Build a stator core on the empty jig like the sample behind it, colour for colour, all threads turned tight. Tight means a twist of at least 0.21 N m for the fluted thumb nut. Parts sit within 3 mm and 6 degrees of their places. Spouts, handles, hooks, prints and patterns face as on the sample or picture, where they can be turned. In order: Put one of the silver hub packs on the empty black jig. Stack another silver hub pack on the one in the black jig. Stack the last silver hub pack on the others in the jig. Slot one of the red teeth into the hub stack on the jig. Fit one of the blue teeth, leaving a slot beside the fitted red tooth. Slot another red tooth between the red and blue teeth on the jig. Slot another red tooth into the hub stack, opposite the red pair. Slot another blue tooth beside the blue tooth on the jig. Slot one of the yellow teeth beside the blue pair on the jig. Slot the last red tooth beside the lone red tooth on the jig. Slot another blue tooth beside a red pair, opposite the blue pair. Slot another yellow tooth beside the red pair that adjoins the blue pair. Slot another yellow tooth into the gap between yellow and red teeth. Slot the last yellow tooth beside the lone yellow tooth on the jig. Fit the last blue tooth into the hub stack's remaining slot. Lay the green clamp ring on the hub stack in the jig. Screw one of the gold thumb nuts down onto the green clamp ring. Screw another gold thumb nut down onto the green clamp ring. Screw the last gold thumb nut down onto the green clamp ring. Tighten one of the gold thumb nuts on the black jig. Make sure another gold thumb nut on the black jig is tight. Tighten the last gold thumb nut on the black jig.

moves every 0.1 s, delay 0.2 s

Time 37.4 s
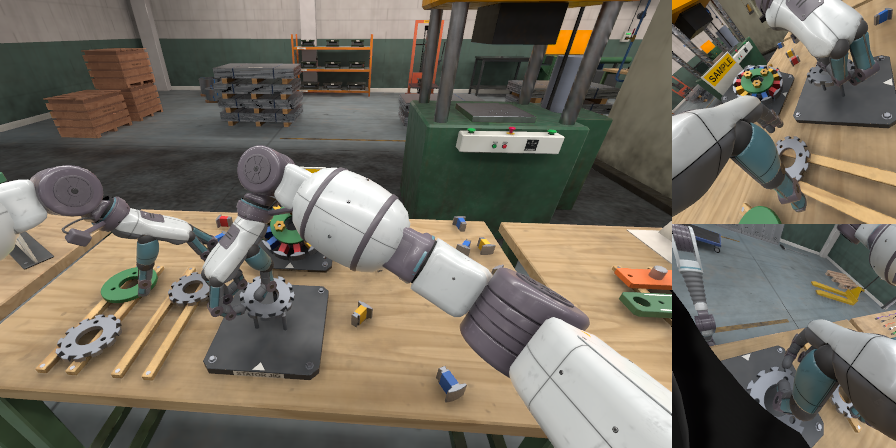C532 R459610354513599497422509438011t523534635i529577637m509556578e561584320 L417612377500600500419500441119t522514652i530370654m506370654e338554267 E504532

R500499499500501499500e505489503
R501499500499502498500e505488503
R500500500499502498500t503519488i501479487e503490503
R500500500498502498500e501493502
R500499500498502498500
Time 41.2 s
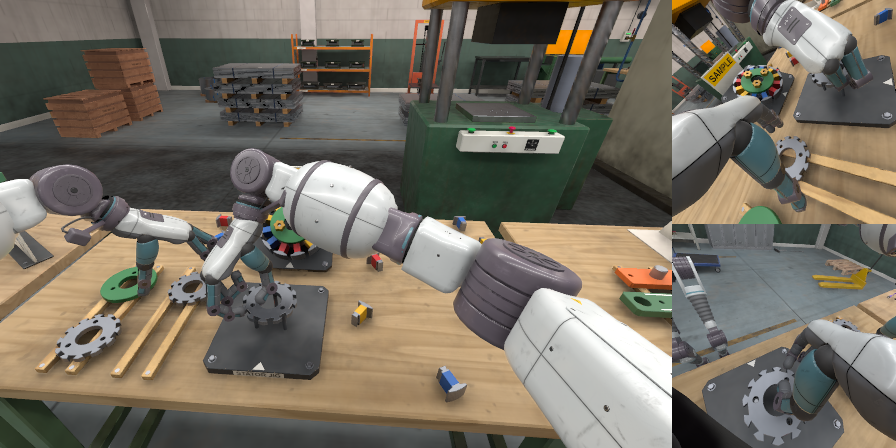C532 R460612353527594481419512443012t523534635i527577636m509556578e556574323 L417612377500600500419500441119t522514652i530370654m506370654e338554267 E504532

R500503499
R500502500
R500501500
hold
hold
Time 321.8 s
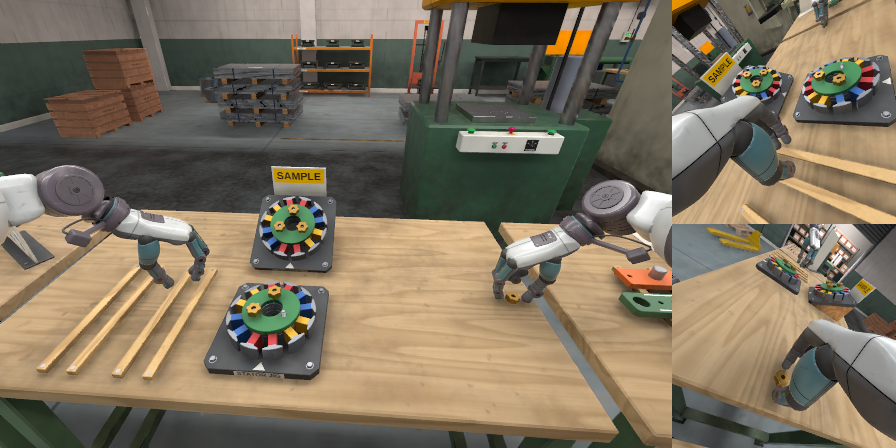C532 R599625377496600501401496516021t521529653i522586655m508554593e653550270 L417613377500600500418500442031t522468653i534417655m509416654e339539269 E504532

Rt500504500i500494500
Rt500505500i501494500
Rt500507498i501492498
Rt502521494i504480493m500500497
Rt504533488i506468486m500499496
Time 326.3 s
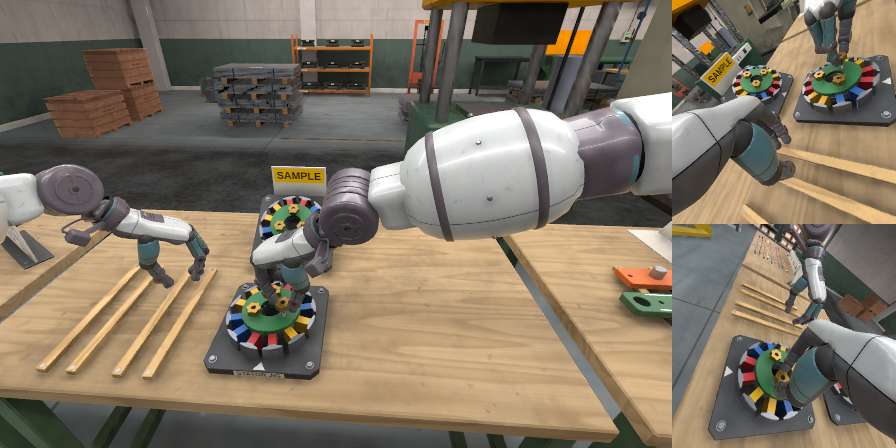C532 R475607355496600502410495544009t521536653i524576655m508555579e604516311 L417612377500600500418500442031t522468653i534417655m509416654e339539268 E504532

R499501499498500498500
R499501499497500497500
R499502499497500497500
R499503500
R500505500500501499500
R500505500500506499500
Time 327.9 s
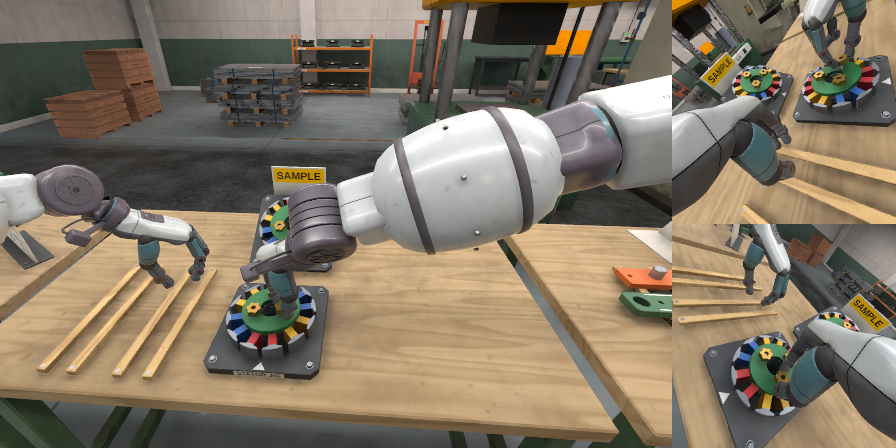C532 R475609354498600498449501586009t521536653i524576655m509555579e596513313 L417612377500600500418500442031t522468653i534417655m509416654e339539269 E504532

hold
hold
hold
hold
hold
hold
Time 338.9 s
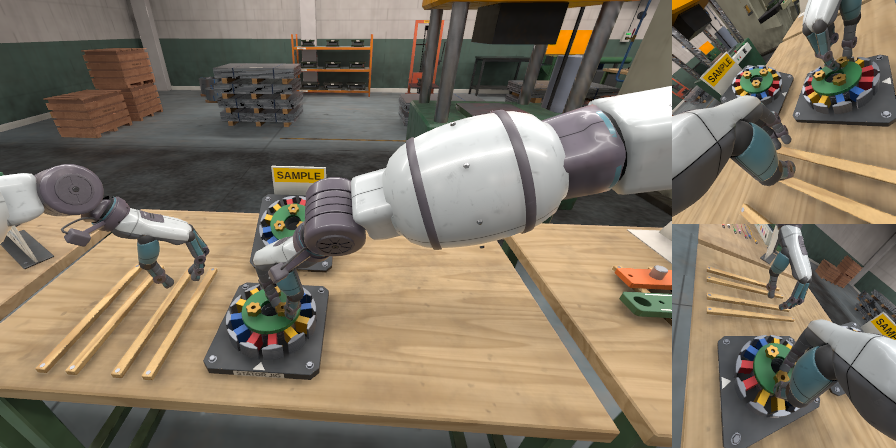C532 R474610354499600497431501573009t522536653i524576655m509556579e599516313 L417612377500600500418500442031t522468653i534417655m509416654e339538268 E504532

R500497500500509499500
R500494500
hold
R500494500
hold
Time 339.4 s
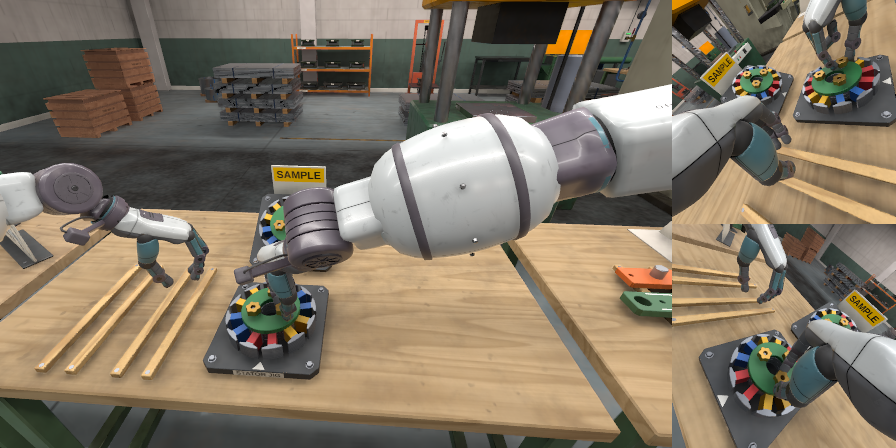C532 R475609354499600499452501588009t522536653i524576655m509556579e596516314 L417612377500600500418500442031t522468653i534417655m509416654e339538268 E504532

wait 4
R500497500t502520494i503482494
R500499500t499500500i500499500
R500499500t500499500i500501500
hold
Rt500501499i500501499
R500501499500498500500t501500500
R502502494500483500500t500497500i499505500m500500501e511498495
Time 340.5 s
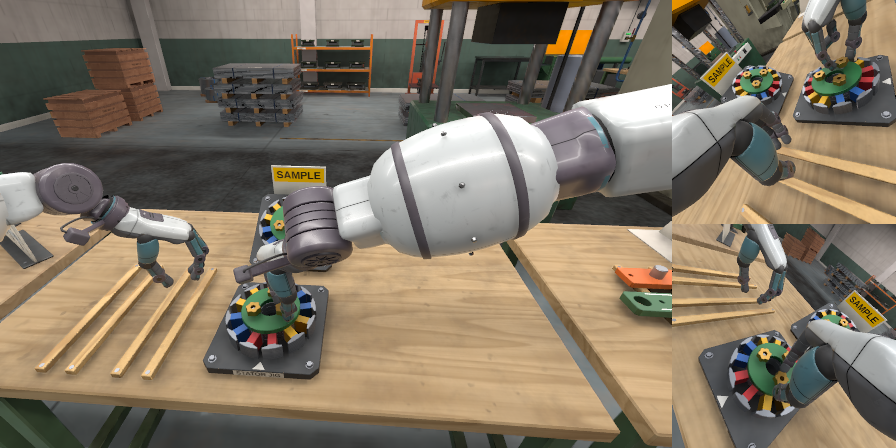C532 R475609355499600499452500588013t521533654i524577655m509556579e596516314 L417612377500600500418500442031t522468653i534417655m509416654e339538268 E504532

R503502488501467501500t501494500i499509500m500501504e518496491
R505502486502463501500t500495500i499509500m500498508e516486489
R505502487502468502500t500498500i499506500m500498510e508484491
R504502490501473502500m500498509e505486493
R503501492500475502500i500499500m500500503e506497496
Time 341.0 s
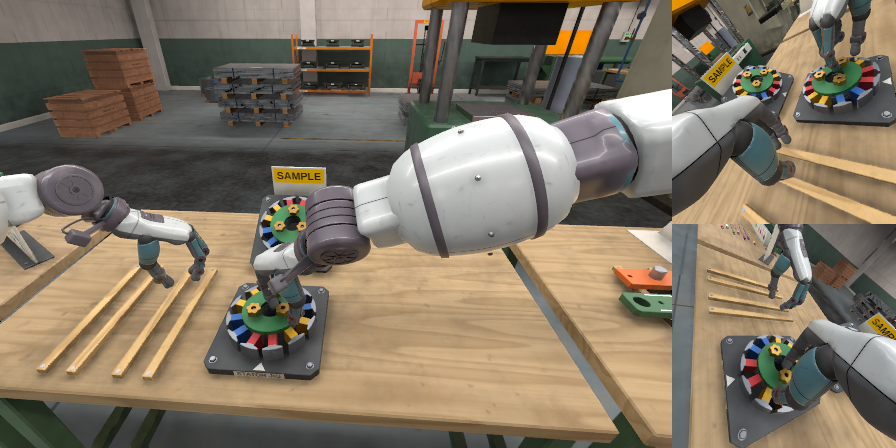C532 R475610351499600500425499566024t522528653i522589655m509556583e601514311 L417613377500600500418500442031t522468653i534417655m509416654e339539268 E504532

R509501502500480501500i500497499m500500503
R522501521500488501500t500501500i501497500
R530501529i500497500
R531502519e523514491
R516503495i501483499e511497493
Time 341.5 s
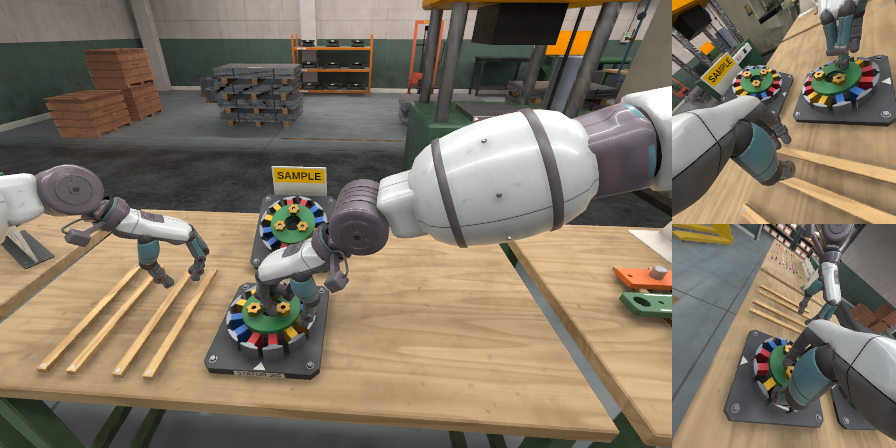C532 R479610351496600502406496533026t522528653i523596655m509554592e606514309 L417612377500600500418500442031t522468653i534417655m509416654e339539269 E504532

R489500472i501488499m500501501e492484500
R472499467i501493499e479480506
R468501477e474487510
R485503504i498509501
R511503527i499507501
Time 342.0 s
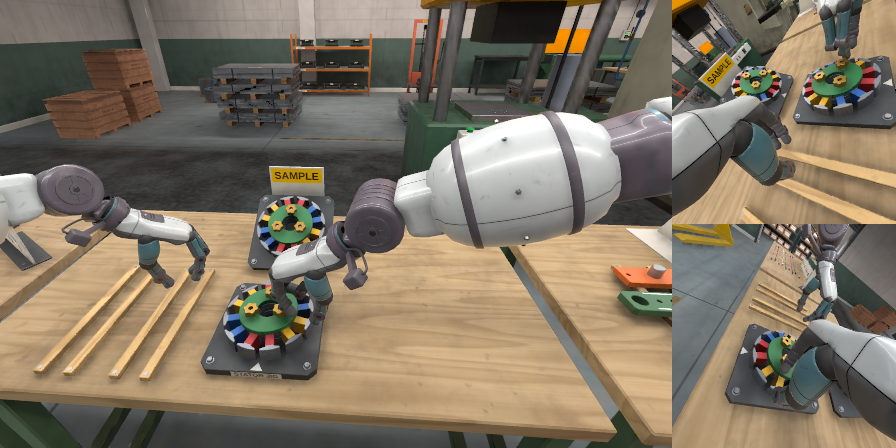C532 R481610348495600502406495533015t522529653i524575653m509554593e607513307 L417612377500600500418500442031t522468653i534417655m509416654e338539269 E504532

R530502532i499506501
R535502522i498500500
R519503497i500486499e511499493
R489501472i501489499e491482500
R471499468e477477506
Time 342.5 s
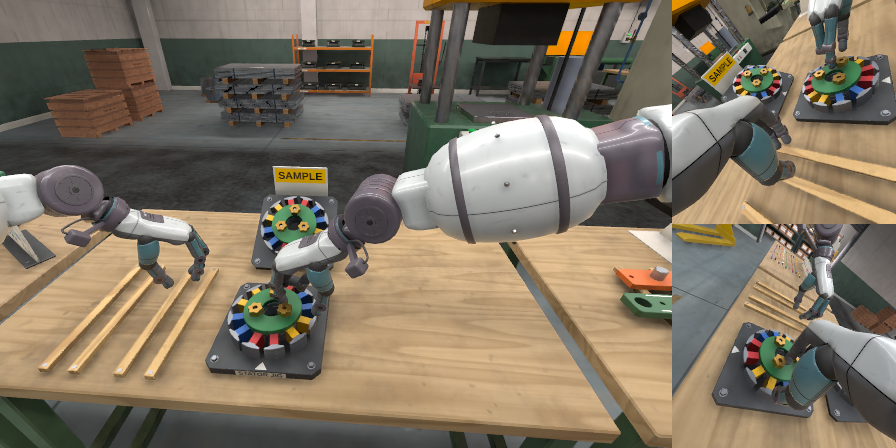C532 R485611356496600501406496532025t522529653i521595655m509555593e611518307 L417613377500600500418500442031t522468653i534417655m509416654e339539268 E504532

R467500477
R484502504i498511502
R511502527i499508501
R530502532i499504500
R534502520e522511491
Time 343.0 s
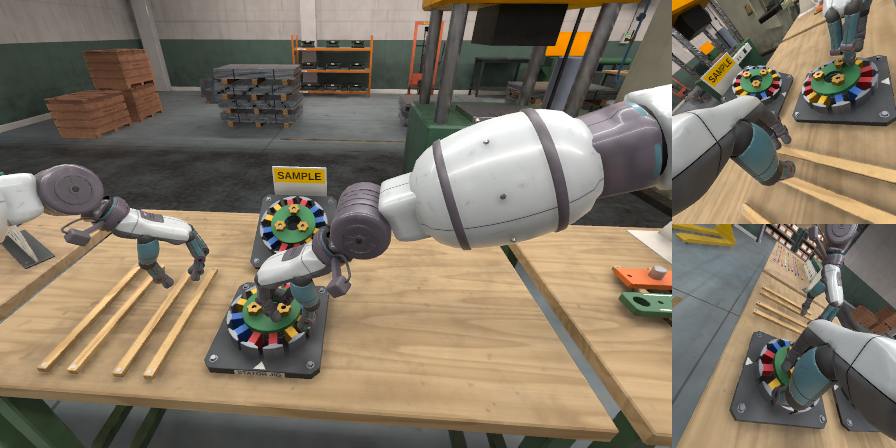C532 R478610348496600502406496533020t522529653i523584654m509555593e605512310 L417612377500600500419500442031t522468653i534417655m509416654e340539269 E504532

R517502495i501486499
R488500472i501489499
R471500468i500496500e478479506
R468501478
R485502504i498512502
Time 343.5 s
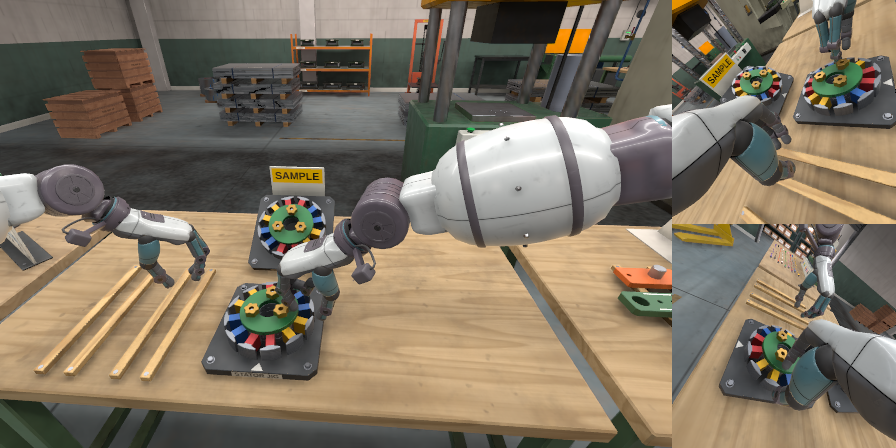C532 R485611352496600502406495534018t522529653i523580653m509555593e609515306 L417612377500600500418500442031t522468653i534417655m509416654e338539268 E504532

R511502528i499507501
R529501532i500503500
R533501520e522511491
R517502495i501486499
R489500472i501489499
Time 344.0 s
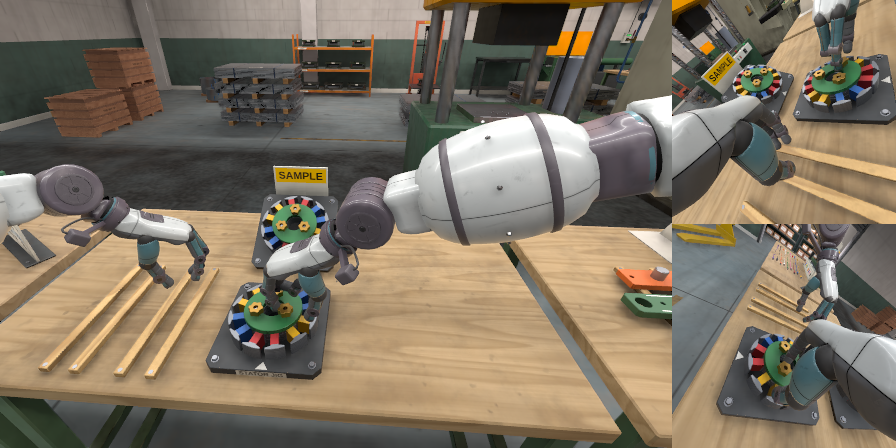C532 R482611355496600502405496532028t522529653i522600656m509555593e609516308 L417613377500600500418500442031t522468653i534417655m509416654e340539268 E504532

R471499468e478479506
R467501477i499505501e473486510
R484502504i498512502e486499507
R512502527i499507501e508514500
R530501532
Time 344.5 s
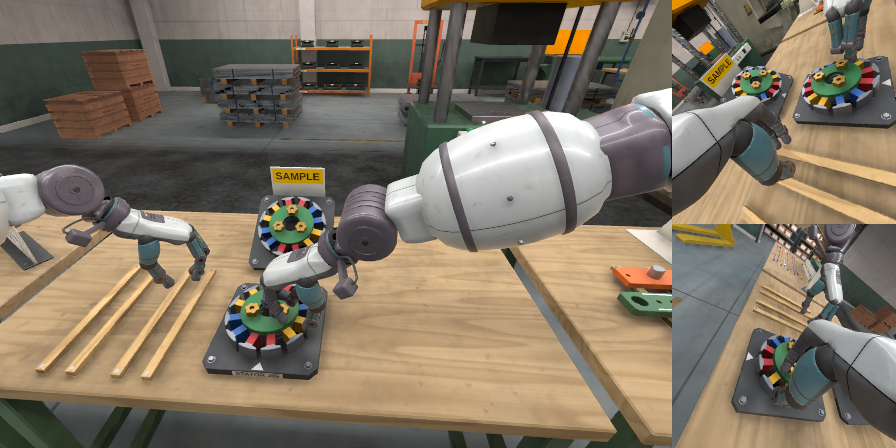C532 R479611347496600502406495533018t522529653i523581654m509555593e605511309 L417612377500600500418500442031t522468653i534417655m509416654e339539269 E504532

R533500521
R517502495i500485499
R489499472i501488499e490482500
R470499469e474477507
R463501479e469486512
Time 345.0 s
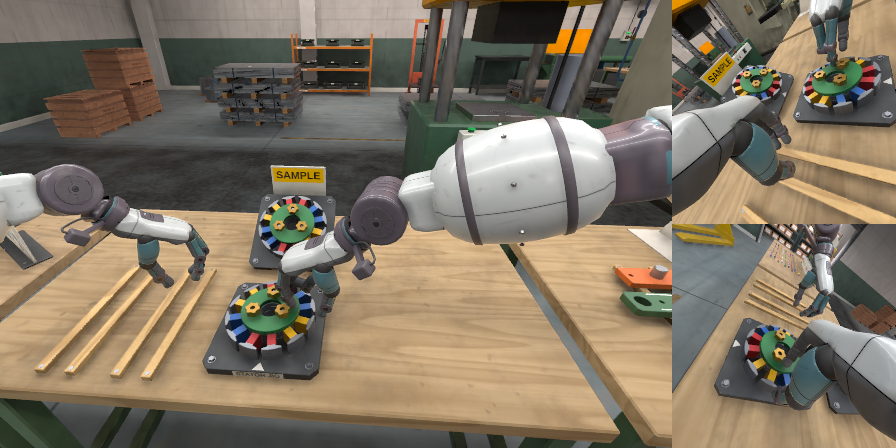C532 R486611354496600501406496533022t522529653i522590655m509555593e610516306 L417612377500600500418500442031t522468653i534417655m509416654e338538268 E504532

R479503506i498510502e482502510
R506502530i499507501e503514503
R528501532
R539500516i499500500
R528500490i500493499
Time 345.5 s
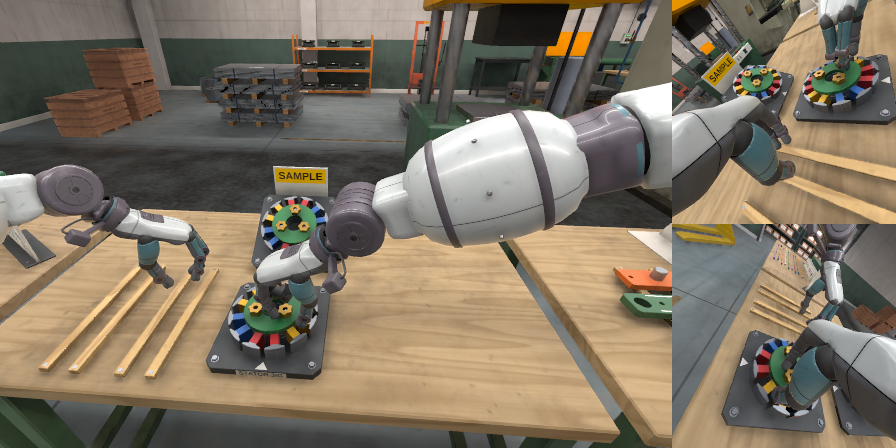C532 R478612352497600501405496532021t522529653i523587655m509555593e604513310 L417613377501600500418500442031t522468653i534417655m509416654e340539269 E504532

R501500468i501493499e501483494
R475500467i501496499e480475504
R462500484i500501500e467484513
R473502510i499505501e476501513
R501501532e498516506
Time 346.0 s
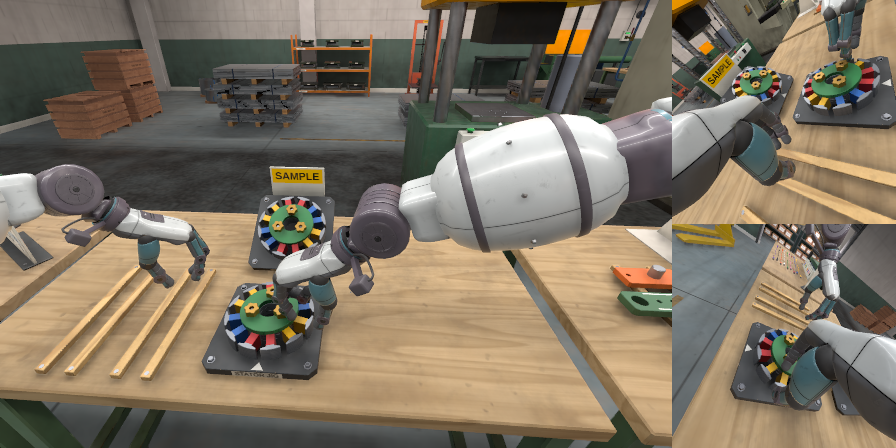C532 R483611348496600502406495533019t522529653i523582654m509555593e608512307 L417612377500600500418500442031t522468653i534417655m509416654e338539269 E504532

R526501532e520521496
R538500515i499499500e530515488
R528501490i500493499e523500487
R501500469i501492499e504483493
R482495466500501499500i501494499e487476500
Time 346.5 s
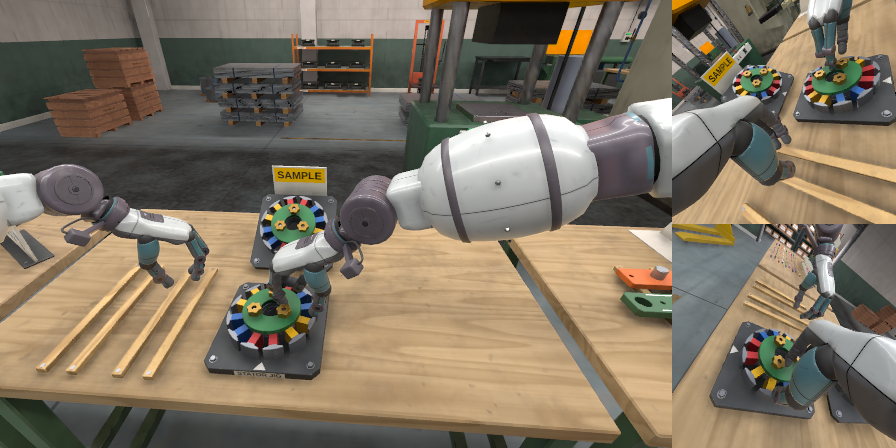C532 R484611356496600501406496533024t522529653i521593655m509555593e609516308 L417612377500600500418500442031t522468653i534417655m509416654e339538268 E504532

R480487479499501499500e486479501
R487483503500503500500i500503501
R490488518500506501500i499503501
R491497519500507501500
R494500512
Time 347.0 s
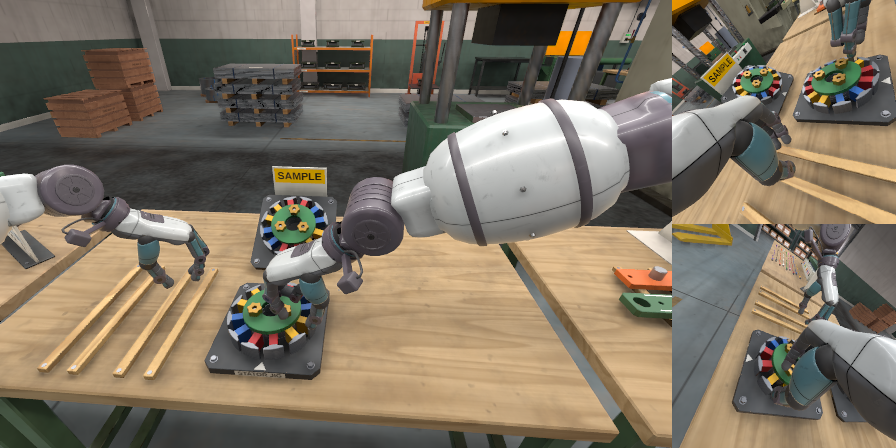C532 R482607347496600502407496535020t522529653i523584654m509555593e608508306 L417613377500600500418500442031t522468653i534417655m509416654e340539269 E504532

R497500504i500501500
hold
hold
hold
hold
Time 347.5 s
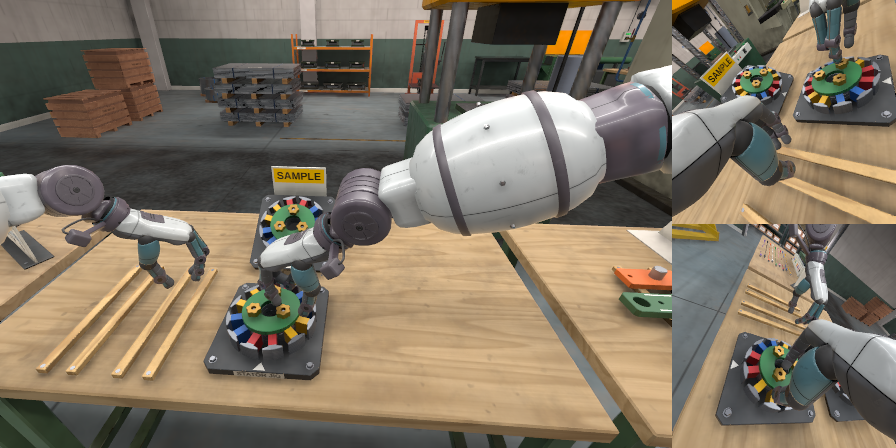C532 R478607352495600502409495541021t522529653i522587655m509555593e604507308 L417613377500600500418500442031t522468653i534417655m509416654e339539269 E504532

hold
hold
R505495502500501500500 L507498497500496500500
R512491505500503499500e508493493 L515495493500491500500
R527492511500506499500e516492488 L527491486501485500500
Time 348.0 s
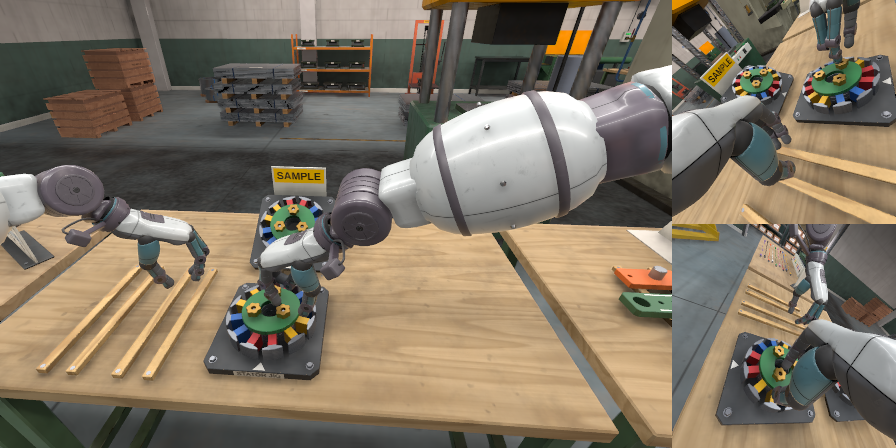C532 R478606352495600502409495541021t522529653i522587655m509555593e604507308 L417613377500600500419500442031t522468653i534417655m509416654e339539269 E504532

R541497515499509499500e524495484 L535488482501480500500
R548502519499511499500e528500483 L541487479500477500500
R547508519499512499500e530511485 L542487480500476500500e503500507
R546512519499511498500e532520486 L542488480500476500500e505511512
R547514520499511498500e530519486 L543493479500474500500e509519522
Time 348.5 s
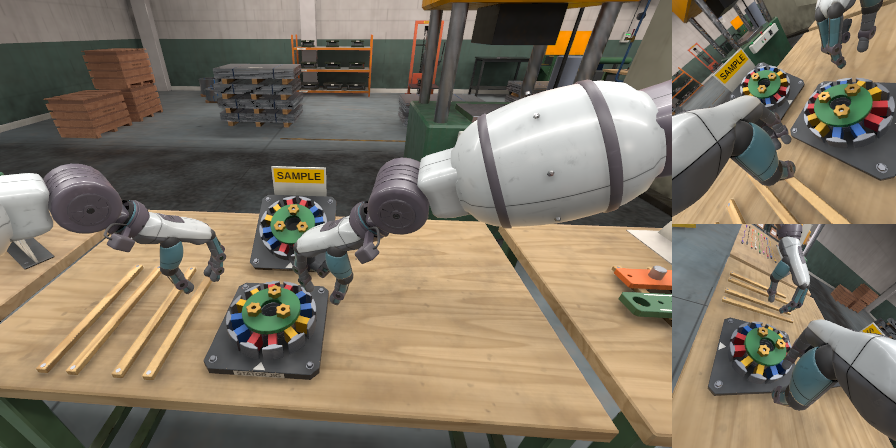C532 R495605359497600501415497553021t522529653i522587655m509555593e613505302 L433607369500600500441500419031t522468653i534417655m509416654e338535267 E504532

R549515520499512498500e525512485 L547495477500472500500e517519532
R542513517500510499500e519506487 L547500477500473500500e523514540
R531510512500507499500 L543507479500476500500e527508542
R517504507500504499500 L529513487500483501500
R506502503 L512516494
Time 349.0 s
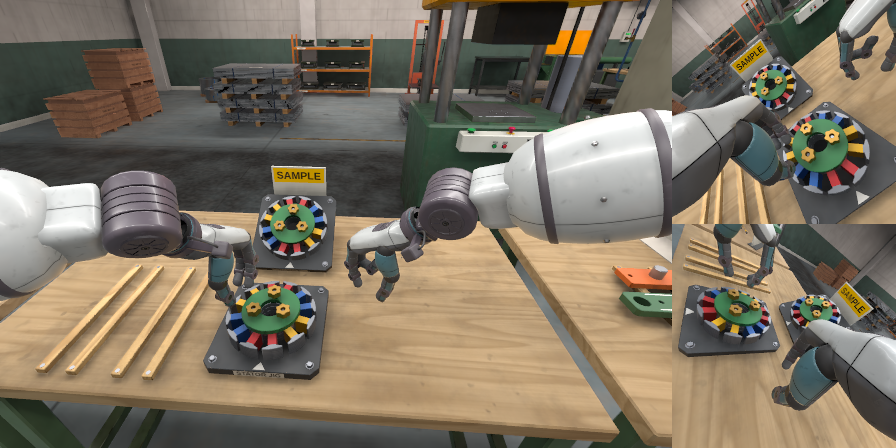C532 R518611368499600500427499568021t522529653i522587655m509555593e626512294 L455604358500600501483501402031t522468653i534417655m509416654e344542279 E504532

L501515499
L499513499
L500508500
hold
hold
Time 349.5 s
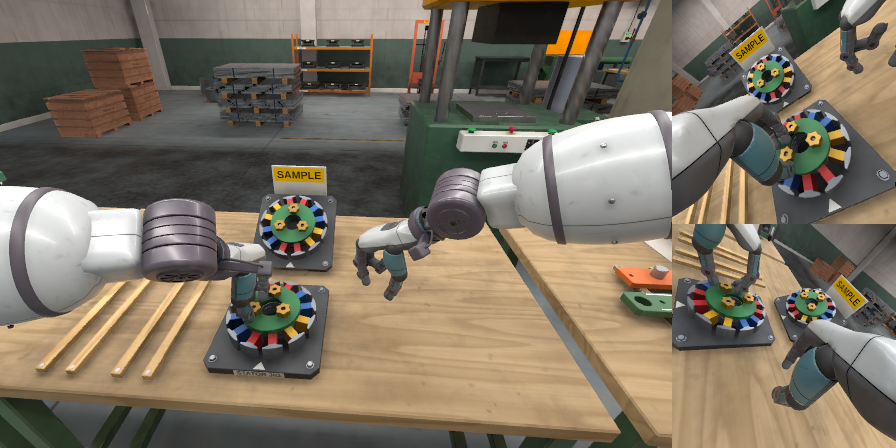C532 R521611369500600500428500570021t522529653i522587655m509555593e628513293 L461611355499600501493501400031t522468653i534417655m509416654e351544287 E504532

hold
hold
hold
hold
L500500500
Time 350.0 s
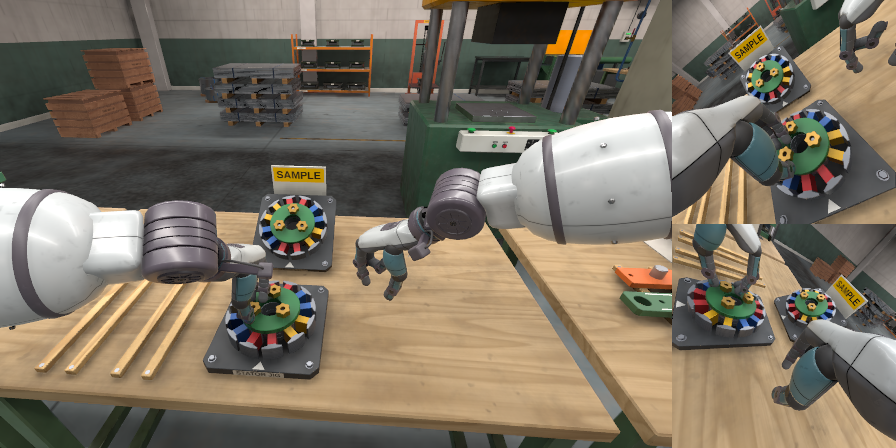C532 R521611369500600500428500570021t522529653i522587655m509555593e628513293 L460611356499600501493501400032t522468653i534417655m509416654e351545288 E504532

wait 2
L500500499500501499500t500498500i500503500m500502500
L500499499t500496500i500506500m500505500
Li500506500
Lt500501500i500506500m500505500
Li500506500m500505500
Li500504500m500505500
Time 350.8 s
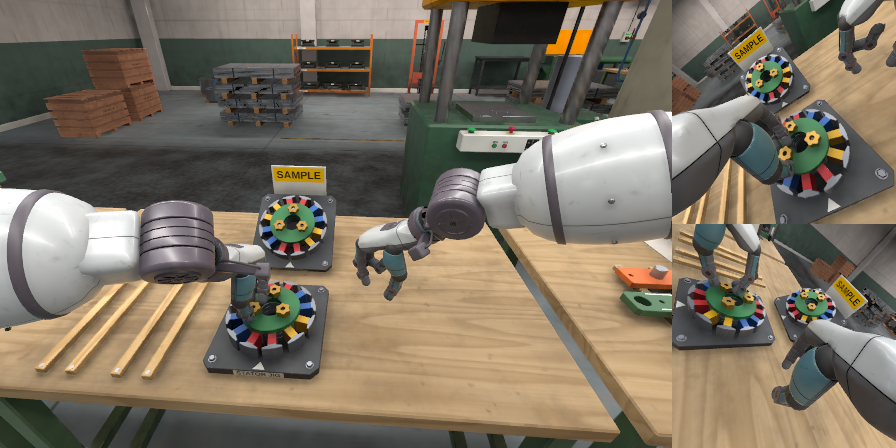C532 R521611369500600500428500570021t522529653i522587655m509555593e628513293 L460611355500600501492501400025t522466653i534422655m509420654e350545287 E504532

Li500501499m500505500
Lt500499500i500502499m500501500
Lt501486497i499509497m499506497
Lt502473492i497516495m499512494
Lt504464487i496520493m499517492
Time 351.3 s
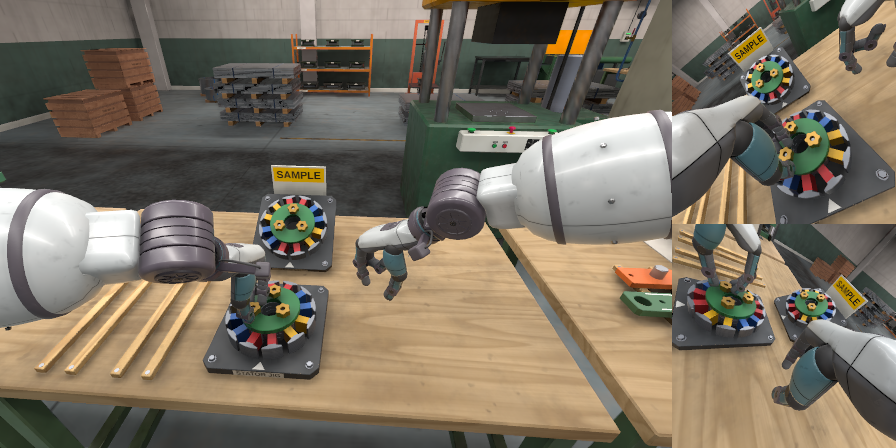C532 R521611369500600500428500570021t522529653i522587655m509555593e628513293 L460611355500600501492501400022t522468653i534425655m509425655e350545287 E504532

Lt503468489i496519493m499515493
Lt503475492i497515494m499511494
Lm499511495
L500500500499501500500t504469489i497518493m499514493
L500500500499507500500t504466487i497520492m499516492
L500500499500515500500t503471490i497517494m499513494
L500500499500523500500t503476493i497514495m499510496e488497484
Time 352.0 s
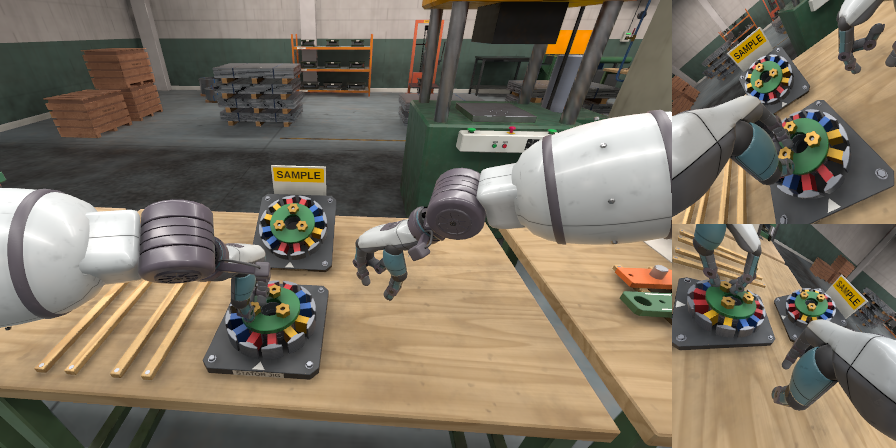C532 R521611369500600500428500570021t522529653i522587655m509555593e628513293 L460611355500600500491500400018t521465653i534427655m509427654e350545287 E504532

L500500499500528500500t503475492i497515494m499511495
L501500500500531499500t503471490i497518493m499513494
L500500499500530499500t504468489i497520493m499515493
L500499499500526499500t504466487i497520492e495495492
L501500500500520499500
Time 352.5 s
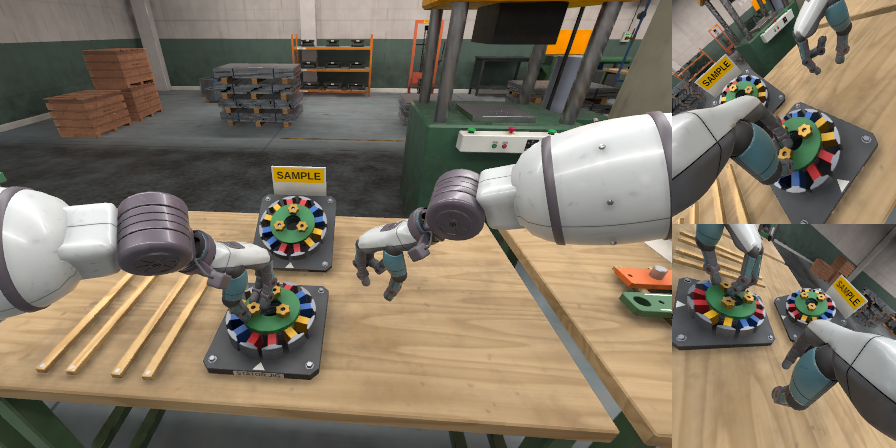C532 R521612369500600500428500570021t522529653i522587655m509555593e628513293 L461612355500600500449500414018t521465653i534426655m508427654e346545281 E504532

L501500500500512500500
Lt502470489i496518493m500512494
L501499500t501468488i495519492m500514493
hold
Lm500513493
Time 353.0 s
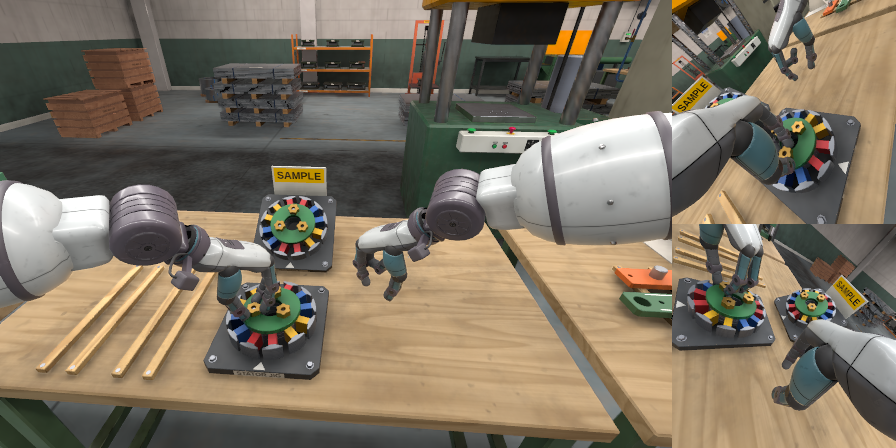C532 R521612369500600500428500570021t522529653i522587655m509555593e628513293 L461612355500600501430500429015t523463652i535427655m507428654e344543278 E504532

Li496520492
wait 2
L501499500500506500500
L501499500500513500500
L501499500499521500500
L501499500500525500500t499468488
L501499500500524499500
L501499499500519499500e503500505
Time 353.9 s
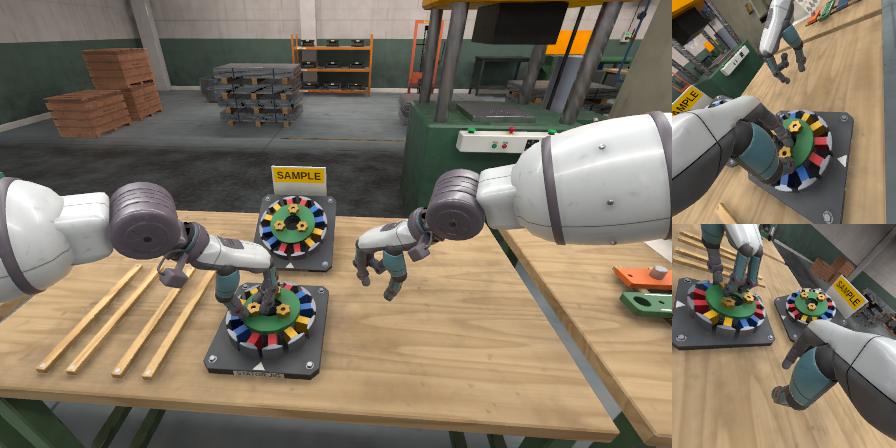C532 R521612369500600500428500570021t522529653i522587655m509555593e628513293 L461612355500600500419500441015t524463652i535428655m507428653e345544279 E504532

L501499499500511500500
hold
Lt497468488m501511495
hold
L501499499500501500500
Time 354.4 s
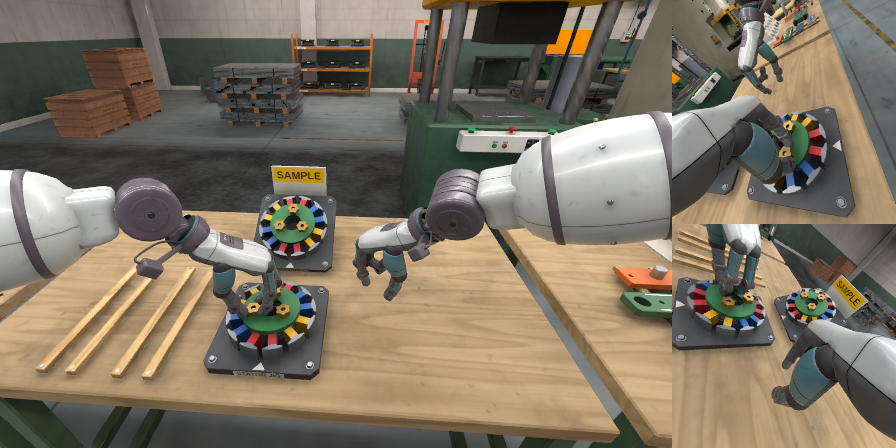C532 R521612369500600500428500570021t522529653i522587655m509555593e628513293 L461612355500600500406501465014t525463652i535428655m507429653e346544281 E504532

hold
hold
L501499499500508500500t496468487
L501499498500516500500
L502499498499520500500
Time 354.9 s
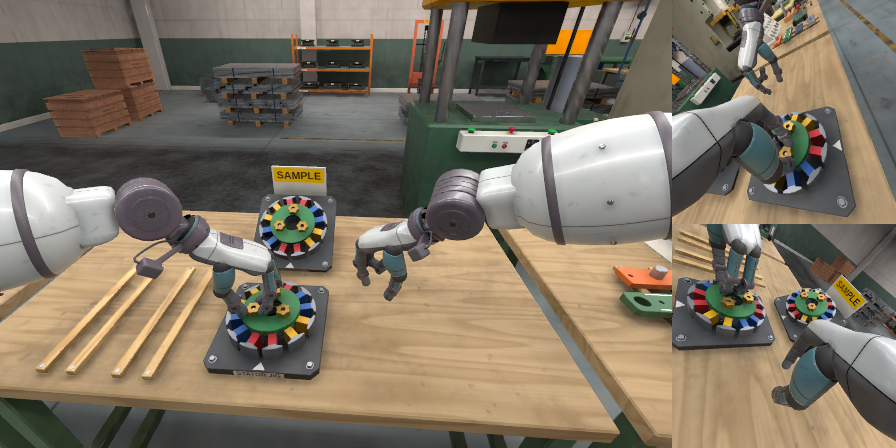C532 R521612369500600500428500570021t522529653i522587655m509555593e628513293 L461612355501600501406501465015t524463652i536428655m508429654e346544281 E504532

L502499498499519500500
L502499498500513501500
L502499498500506501500
hold
Lt495468488i494521491m500510495
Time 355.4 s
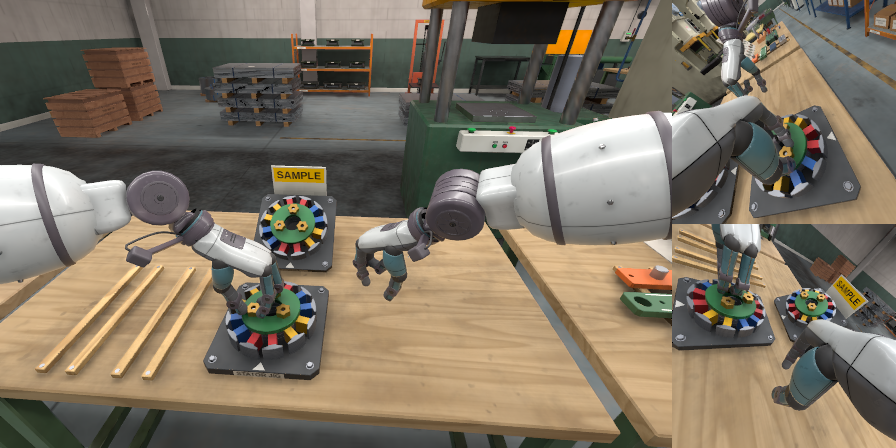C532 R521612369500600500428500570021t522529653i522587655m509555593e628513293 L461612355501600500400501491014t524463652i535427655m508429654e349546284 E504532

hold
hold
hold
L500499499500507500500e503498504
L500499499500512500500
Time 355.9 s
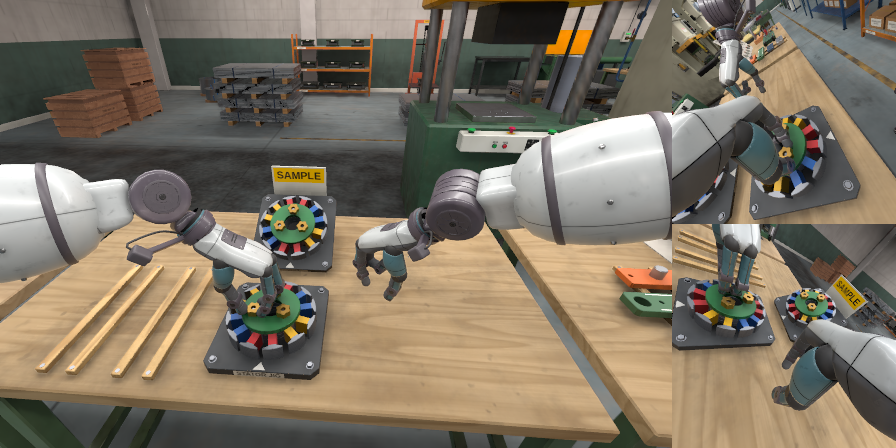C532 R521612369500600500428500570021t522529653i522587655m509555593e628513293 L461612355500600500400500492015t523464652i533427655m508429654e349546285 E504532

L501499499500515500500
L501499499500514500500
L501499499500510500500
hold
hold
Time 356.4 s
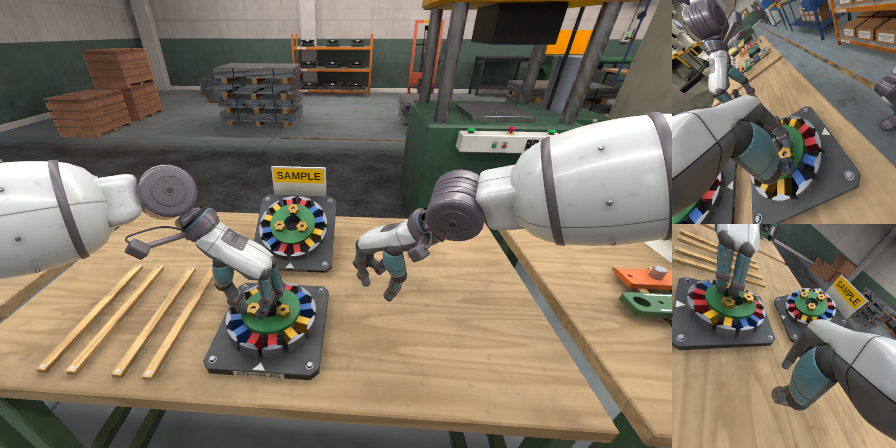C532 R521612369500600500428500570021t522529653i522587655m509555593e628513293 L461612355501600500400501509016t522464652i533427655m508428654e351547288 E504532

Lt496468487i497521491
hold
hold
hold
L500499499500506501500
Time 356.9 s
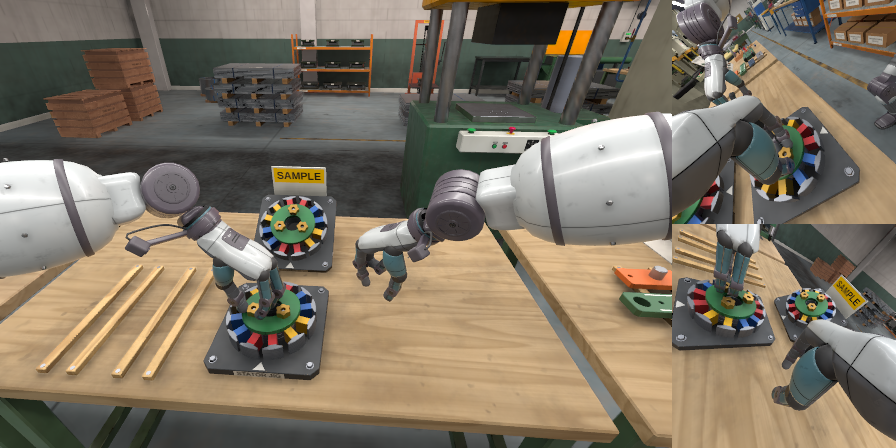C532 R521612369500600500428500570021t522529653i522587655m509555593e628513293 L461612355501600500401501513015t522464652i533427655m508428654e352548289 E504532

L500499499500512501500
L501499499499515501500
L501499498499515500500e510499512
L500499498500511500500
Lt493468487m500509495
